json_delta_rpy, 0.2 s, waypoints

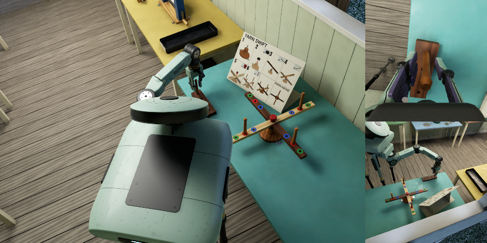R 794 92 89, 0 0 -100, 73 -69 0, 36. Base. Camera -476 -281 1317, 61 24 -75, 22 -97 -14

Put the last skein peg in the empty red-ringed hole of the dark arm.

{"arm": {"position": {"x": 0.0, "y": 0.0, "z": -0.1}, "grip": 0.00}, "base": {"forward": 0.1, "left": 0.1, "turn_left": 0.0}}
